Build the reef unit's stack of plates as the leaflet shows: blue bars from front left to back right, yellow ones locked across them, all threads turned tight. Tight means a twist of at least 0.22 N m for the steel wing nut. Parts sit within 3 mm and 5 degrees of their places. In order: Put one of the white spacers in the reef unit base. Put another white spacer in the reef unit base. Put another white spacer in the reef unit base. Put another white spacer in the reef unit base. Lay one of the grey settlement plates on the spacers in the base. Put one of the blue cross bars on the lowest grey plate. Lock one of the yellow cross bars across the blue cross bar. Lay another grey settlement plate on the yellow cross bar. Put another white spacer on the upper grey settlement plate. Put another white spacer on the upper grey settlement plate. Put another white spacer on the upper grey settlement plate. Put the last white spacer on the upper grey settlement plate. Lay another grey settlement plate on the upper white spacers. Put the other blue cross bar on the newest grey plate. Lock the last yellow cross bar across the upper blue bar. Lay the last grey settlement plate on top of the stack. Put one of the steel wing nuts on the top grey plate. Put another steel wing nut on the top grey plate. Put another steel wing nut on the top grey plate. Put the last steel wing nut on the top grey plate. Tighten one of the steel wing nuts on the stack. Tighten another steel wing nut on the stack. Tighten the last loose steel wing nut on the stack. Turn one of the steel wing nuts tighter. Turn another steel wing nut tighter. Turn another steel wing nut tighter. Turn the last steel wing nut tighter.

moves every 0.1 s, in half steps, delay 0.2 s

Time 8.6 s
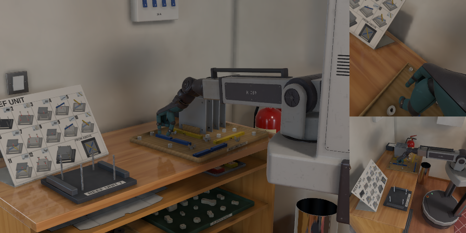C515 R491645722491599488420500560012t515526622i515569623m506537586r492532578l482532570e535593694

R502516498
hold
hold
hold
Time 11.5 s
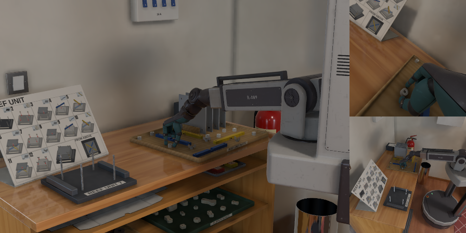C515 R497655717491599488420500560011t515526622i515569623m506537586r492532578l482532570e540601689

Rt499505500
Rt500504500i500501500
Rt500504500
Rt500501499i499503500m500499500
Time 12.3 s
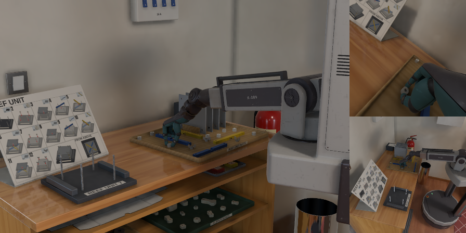C515 R496655717491599488420500560002t515534621i515565622m506536586r492531578l482532570e540601689

R500502500t501510497m500498496r500499496l502500496
Rm500499496r500499496l501499496
Ri502490498m501499496r500499496l501499496
R498504502m501499496r500499496l501500496
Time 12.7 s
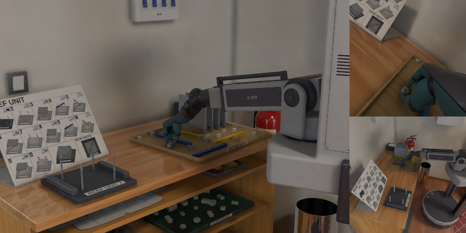C515 R497655717491599488420500560000t516537621i515564622m506534580r492530572l483531564e540601689

Rm500499496r500499496
Rm500499496r500499496
Rm500499496r500499496l500500498
hold
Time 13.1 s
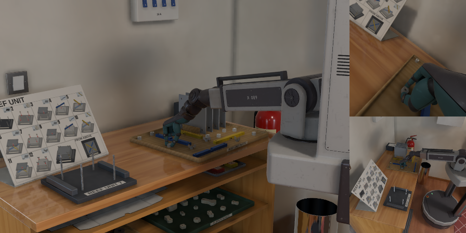C515 R497656717491599488420500560000t516537621i516564623m507532575r492529568l484530559e540601689

R498498500m500500497r499500497l500501499
R498480500
R492458495
R478440478500496500500m500501499r500501498
R459434459500492500500
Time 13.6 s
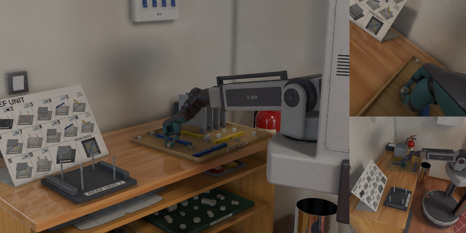C515 R496654717491599488420500560000t516537621i516564623m507532571r492528565l483531557e540599689

R440448441500490500500
R429466431500488500500
R425474426498488500500
R425474426498488502500
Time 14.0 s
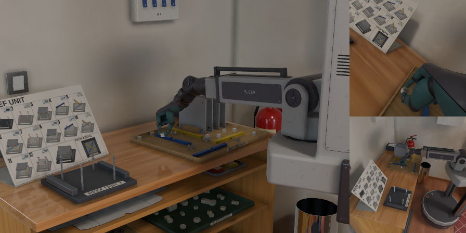C515 R490642710491599488418500557000t516537621i516564623m507533570r492529564l483531557e533589683

R425478426500486502500
R425478426500486502500
R425478426498488502500
R425480426498488502500
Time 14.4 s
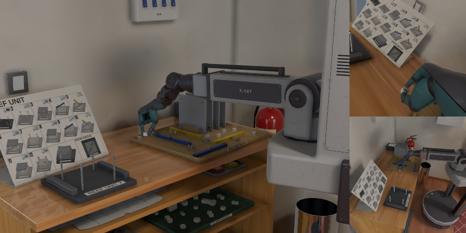C515 R472635692493599487412500548000t516537621i516564623m507533570r492529564l483531556e521584672

R425484424500486502500
R423484424500486502500
R423486426498488502500
R425488426498488502500
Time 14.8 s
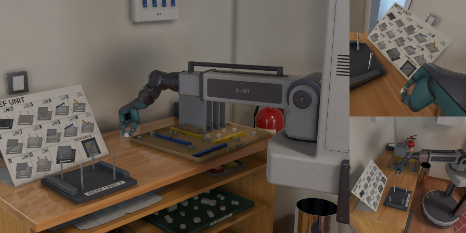C515 R455631675494599487408499539000t516537621i516564623m507533570r492529564l483531556e507581661

R425488426500486502500
R425490426500486502500
R425492426498488500500
R423492424498488502500
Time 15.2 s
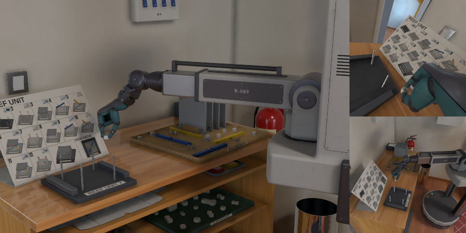C515 R441628660494599486405499531000t516537621i516564623m507533570r492529564l483531556e492579650

R423494424500488502500
R425494426500486502500
R427496430500486502500
R435500437498490502500
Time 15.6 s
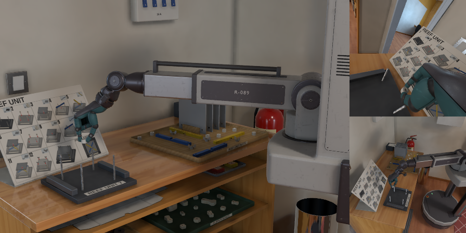C515 R422626641496599486402499521000t516537621i516564623m507533570r492529564l483531556e476577639

R455514457498494502500
R477526480500496502500
R492520493
hold
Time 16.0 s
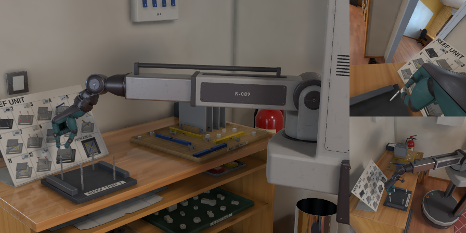C515 R408627627496599485401498513000t516537621i516564623m507533570r492529564l483531556e463578630

hold
R502500504
hold
Rt502509497
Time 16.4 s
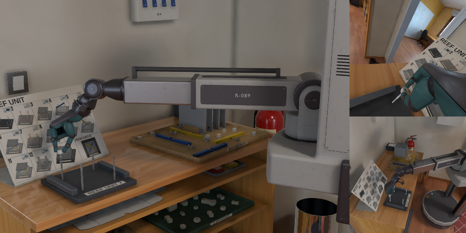C515 R407630626496599485401498512000t516537621i516564623m507533570r492529564l483531556e462580629

hold
R502498504
Rt500509497i501489497
hold
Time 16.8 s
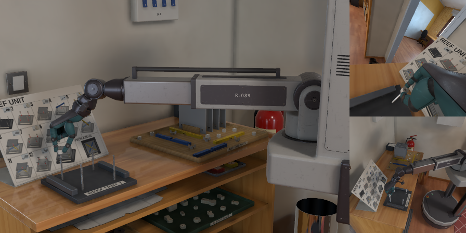C515 R407630626496599485401498512000t517537621i516564623m507533570r492529564l483531556e462580629

hold
hold
R500502502504500502500
R500504500508500505500
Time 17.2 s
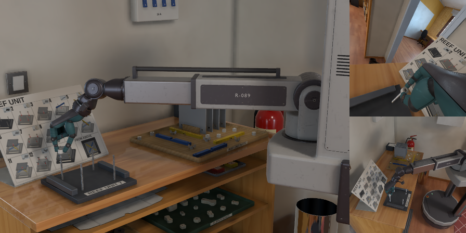C515 R407630626496599485401498512000t516536621i516563622m507533570r492529564l483531556e462580629

R500506500
R500508502
R500510504
R502512502
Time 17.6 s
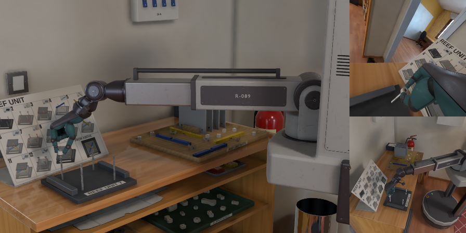C515 R407631626494599489401495512000t516536621i516563622m507533570r492529564l483531556e463581628

R502522502
R500534502
R500546502
R500552502
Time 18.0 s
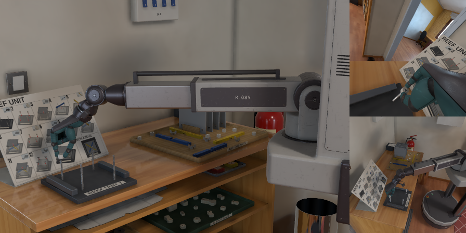C515 R407635626494599489401495512000t516536621i516563622m507533570r492529564l483531556e463584628

R500554502
R500552502
R500546502
R500532502
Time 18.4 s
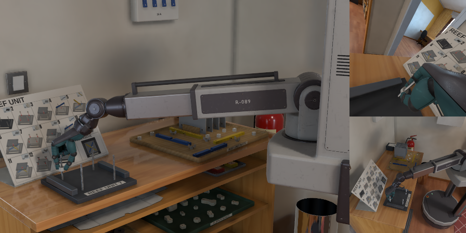C515 R407645626494599489401495512000t516536621i516563622m507533570r492529564l483531556e463594628

R502518502t499511497
hold
hold
R500498504
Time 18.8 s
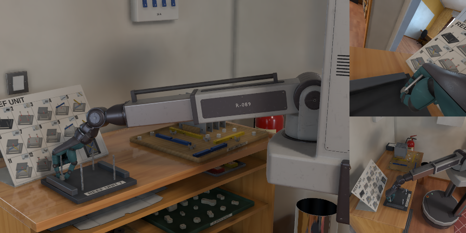C515 R408653626494599489401495512000t516536622i516563622m507533570r492529564l483531556e463600628

hold
hold
R500500502t501505498i501495499r500500499
R500502502t500501500i500501500r500501500l499500500
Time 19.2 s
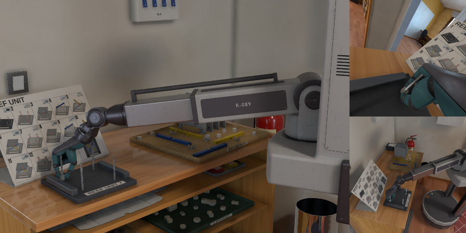C515 R408653626494599489401495512000t515536622i516563622m507533570r492529564l483531556e463600628

Rt500499500r499500500l499500500
Rr499500500l501500500
Rt500498500i500501500r500499500l501500500
Rr501500500
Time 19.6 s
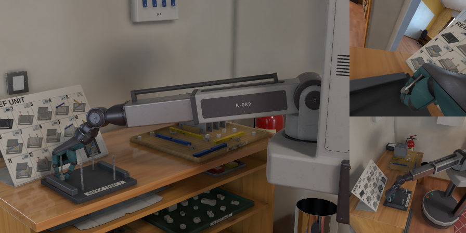C515 R407653626494599489401495512000t515535622i516565622m507533570r492529565l482531556e463600628

Rt500496500i500503500
Ri500502500
Rt500496500i500501500
R502488502t500496500i500499500
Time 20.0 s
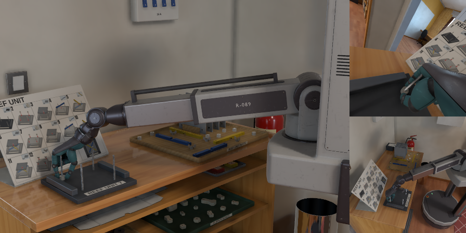C515 R407653626494599489401495512002t515534622i516567622m507533570r493529565l483531556e463600628

R502464502i500498500
R502438502t500497500i499500500m500500505r499500503l500501504
R502416502t500496500i500502500m500501506l500500506
R508402507t500497500i500502500m499502511r499501509l500500510
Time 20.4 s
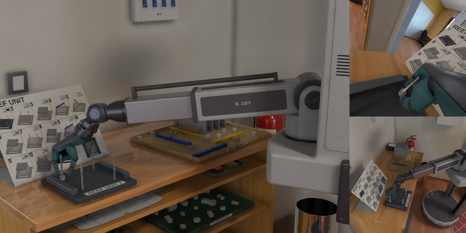C515 R408648626494599489401495512005t515529622i516566622m507533570r493529565l483531556e463597628

R519400517500504500500m500501505l500499508
R537416537500508500500m500500507r500502506l500501507
R560442557498512500500i499500500m500501505r500501503l500501505
R573470568498516500500r500501503
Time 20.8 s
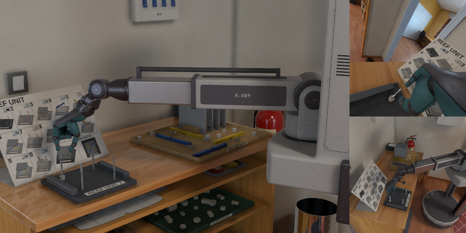C515 R411627629493599489401495514010t515526622i516569622m507534580r492530574l483531566e465580629

R579490572498518500500m499501503
R579498574500518500500m500501502l500501502
R581502576500518498500m500501502
R581502574500516498500
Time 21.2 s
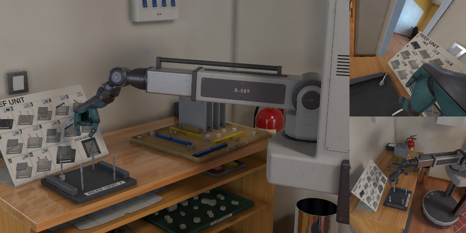C515 R427621643492599489404495526011t515526622i515569622m506535585r492531578l482532570e480574637

R579502574500516498500
R579504574500518498500
R579504574498518498500
R579504574498518498500
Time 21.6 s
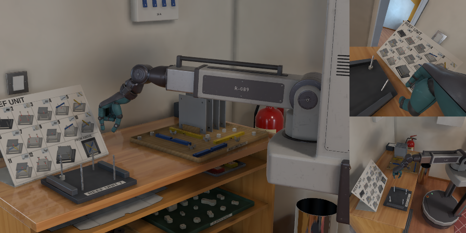C515 R444621659491599489408495538011t515526622i515569622m507536587r492531579l482532570e497574646

R581506574500518498500
R581508574500518498500
R579508574500518498500
R579508574500518498500
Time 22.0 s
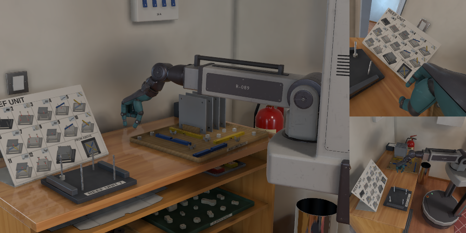C515 R462622675490599490414496551011t515526622i515569622m507536587r492531579l482532570e513574655

R579510574500516498500
R579512574500516498500
R577512576500518498500
R556510560500514498500
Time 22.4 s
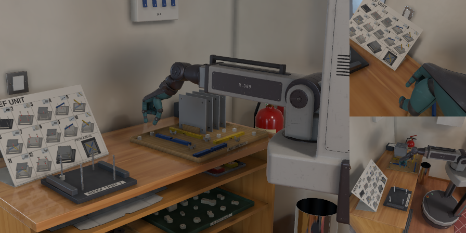C515 R480624691489599490421497561011t515526622i515569622m507536587r492531579l482532570e527576664

R524506530
R503502508
hold
hold
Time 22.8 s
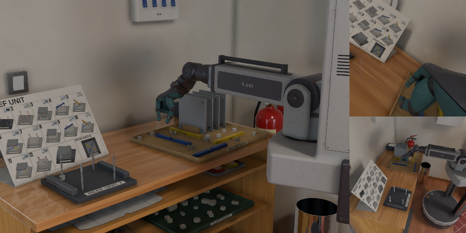C515 R490625701488599491426498567011t515526622i515569622m507536587r492531579l482532570e536577671

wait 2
R496502500
hold
R498502500
hold
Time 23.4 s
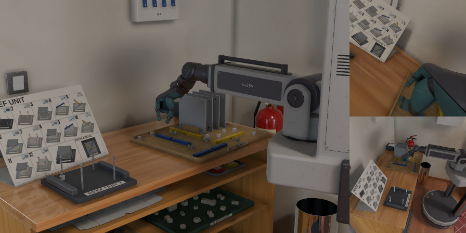C515 R490625701489599491426498567011t515526622i515569622m507536587r492531579l482532570e536577671

hold
R502478504
R507454509500502500500
R524440524498508500500
R545438541498512500500
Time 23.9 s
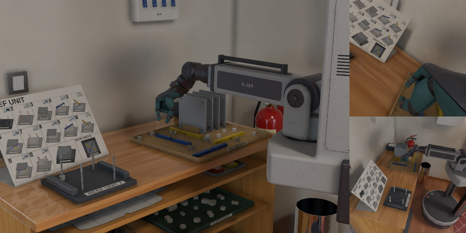C515 R490625701489599491426498567011t515526622i515569622m507536587r492531579l482532570e536575671

R564460559500516500500
R575486570500520498500
R579500574498522498500
R583508572498522500500
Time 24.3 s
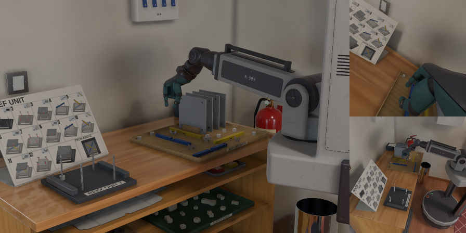C515 R499612709488599492432498573011t515526622i515569622m507536587r492531579l482532570e543566676

R585512569500520500500
R585514567500520498500
R588516563500522498500
R590518559500522498500
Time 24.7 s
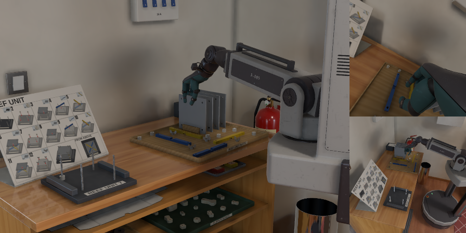C515 R518613724486599492444499583011t515526622i515569622m507536587r492531579l482532570e555567686

R592520555500522498500
R592520551500522498500
R593522547500522498500
R595526543500522498500
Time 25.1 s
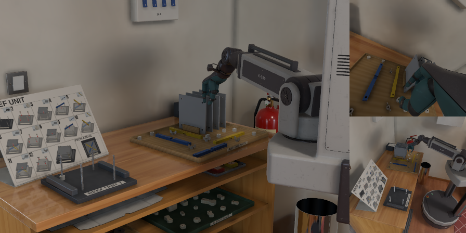C515 R535616736486599494457499590011t515526622i515569622m507536587r492531579l482532570e569569693

R597528539500522498500
R598528535500520498500
R596530531500520498500
R594534531500520498500
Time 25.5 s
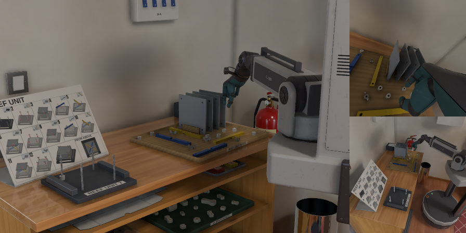C515 R557621746485599496472500596011t515526622i515569622m507536587r492531579l482532570e583573698

R584548528500518498500
R572562523500516498500
R553574516500512498500
R533578511500508498500
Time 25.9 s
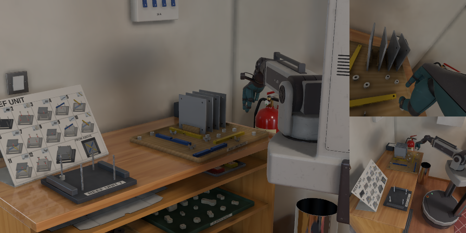C515 R580629753484599498488500599011t515526622i515569622m507536587r492531579l482532570e596580702

R516568505
R506548500
R502526500
hold
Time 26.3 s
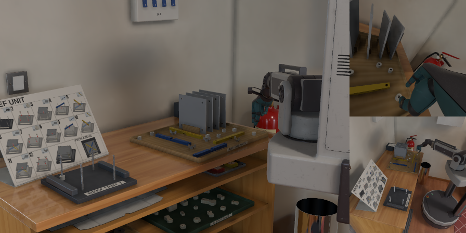C515 R589644756484599498494501600011t515526622i515569622m507536587r492531579l482532570e602592704

hold
hold
hold
R496514502
R494528504500502500500
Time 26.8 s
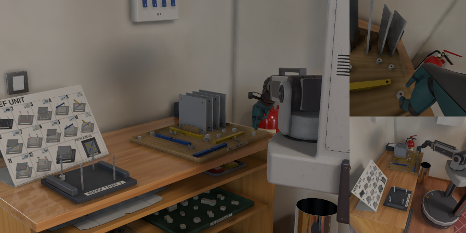C515 R589648756485599499494501600011t515526622i515569622m507536587r492531579l482532570e602595704

R494532502
R498526500
R498516500
hold
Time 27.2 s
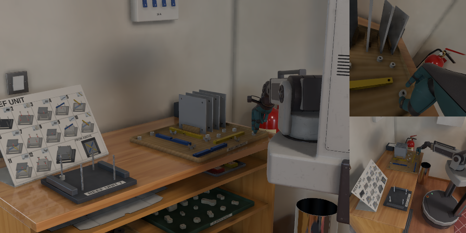C515 R589652756485599499495501600011t515526622i515569622m507536587r492531579l482532570e601599705

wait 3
Rt500501500i500503500
Rt500504500i500499500
Ri500500501
R498502500t500504500
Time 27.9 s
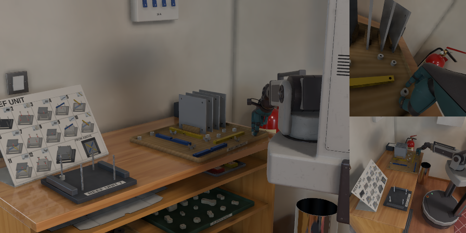C515 R589655756485599499495501600011t515527622i515570622m507536587r492531579l482532570e601600705

Rt500504500i500498500
Ri501494499
Rt500503500
Rt499503500i500498500
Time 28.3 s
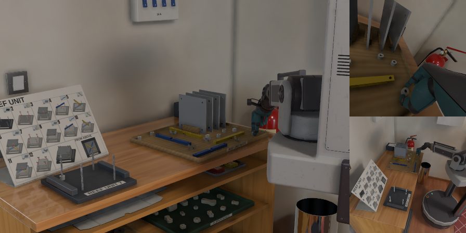C515 R589656756485599499495501600005t515532622i515568623m507536587r492531579l482532570e601601705

Rt500504500i500501500
Rt500502499i500502500r500500499
Rt501505498i501496499m500499497r500499496l501500498
Rt501508496i501490498m500498496l501499496
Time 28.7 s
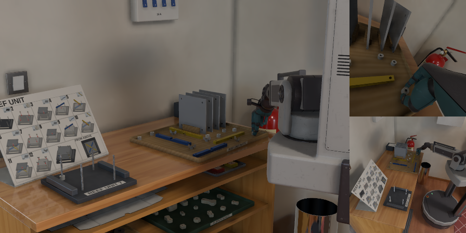C515 R589655756485599499495501600001t515534622i515566623m507536587r492531579l482532570e601600705

Rt501507497m500498496r500499496
Rt501507497m500498496r500499496l501499496
Rt501507498m500498496r500499496l502500496
R498502500m500499496r500499496
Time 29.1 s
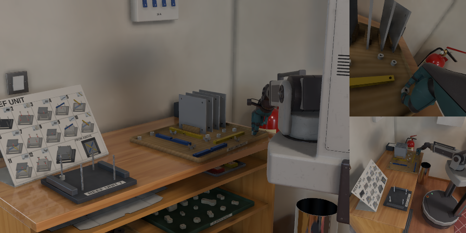C515 R589656756485599499495501600000t515536621i516564622m507534583r492530575l483531566e601601705

Rt501508498m500499496r500499496l501500496
Rm500499496r500499496l500499496
Rm500499496r500499496l500499496
Ri501492498m500499496r500499496l500500497
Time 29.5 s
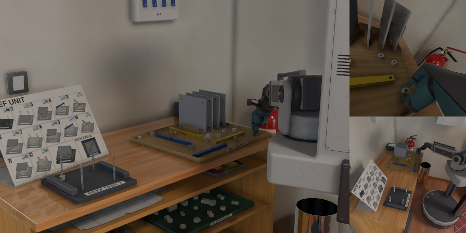C515 R589656756485599499495500600000t515536621i516563622m507533578r492529571l484531561e601601705

Rm500499496r500499496
R498498502
R498478502m500500497r500500497
R498454500
R498428500
